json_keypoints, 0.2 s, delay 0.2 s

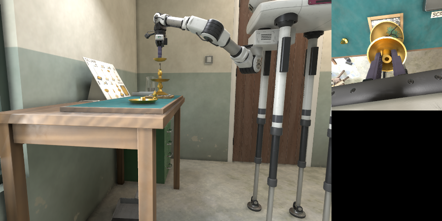R 778 91 1070, 1 0 -100, 18 -98 0, 21. Base. Camera 478 1279 894, 21 -97 -12, -98 -22 0
{"arm": {"points": [776.7, 90.8, 1189.8, 774.3, 111.6, 1069.9, 781.8, 71.0, 1069.8]}, "base": [0.0, 0.0, 0.000]}

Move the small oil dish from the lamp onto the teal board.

{"arm": {"points": [770.2, 34.5, 1224.5, 768.8, 50.9, 1104.6, 774.6, 19.3, 1104.5]}}
